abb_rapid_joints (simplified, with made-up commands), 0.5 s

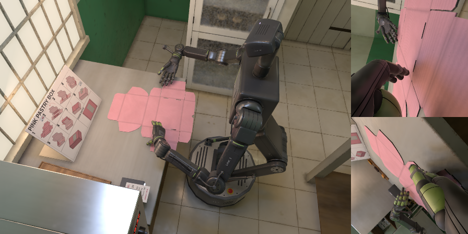R joints 26 35 -12 59 121 -89 72, 498 -232 897, -1 86 51, 25 49 -84, 28, tips 56 104 74, 27 141 100, 5 153 103, -17 141 103, -40 123 85. L joints 12 40 -17 102 85 -57 -99, 477 181 809, 61 -22 -76, 16 98 -16, 96, tips 14 9 122, 21 -106 124, 4 -106 125, -13 -107 122, -28 -104 102. Torso joints 400. Base. Camera 251 890 2075, 8 -56 -83, -98 -21 4
T_ROB_R: MoveAbsJ [25.9,34.6,-12.0,59.2,120.8,-89.5,71.5], v10, fine, tool0;
T_ROB_R: g_MoveTo 28.4;
T_ROB_R: Set_thumb [55.6,103.8,74.1];
T_ROB_R: Set_index [26.8,141.3,99.9];
T_ROB_R: Set_middle [4.7,153.2,102.6];
T_ROB_R: Set_ring [-17.1,140.7,102.7];
T_ROB_R: Set_little [-39.6,123.1,85.0];
T_ROB_L: MoveAbsJ [11.6,39.7,-17.3,101.6,85.0,-56.7,-99.4], v10, fine, tool0;
T_ROB_L: g_MoveTo 96.0;
T_ROB_L: Set_thumb [13.6,9.3,122.4];
T_ROB_L: Set_index [21.1,-105.7,124.2];
T_ROB_L: Set_middle [4.0,-106.2,125.3];
T_ROB_L: Set_ring [-12.5,-106.9,121.6];
T_ROB_L: Set_little [-28.1,-104.4,102.2];
Set_torso [400.3];
Set_base [0.0,0.0,0.0];

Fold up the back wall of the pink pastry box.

T_ROB_R: MoveAbsJ [21.7,35.9,-10.4,64.3,121.7,-88.3,72.7], v50, fine, tool0;
T_ROB_R: g_MoveTo 28.7;
T_ROB_R: Set_thumb [55.9,104.3,74.1];
T_ROB_R: Set_index [27.1,143.5,96.7];
T_ROB_R: Set_middle [4.1,152.8,102.9];
T_ROB_R: Set_ring [-18.0,145.0,97.3];
T_ROB_R: Set_little [-39.7,123.4,84.7];
T_ROB_L: MoveAbsJ [11.6,39.5,-17.1,101.1,85.7,-56.8,-100.0], v10, fine, tool0;
T_ROB_L: Set_thumb [19.2,8.2,123.1];
Set_base [0.1,0.0,0.0];
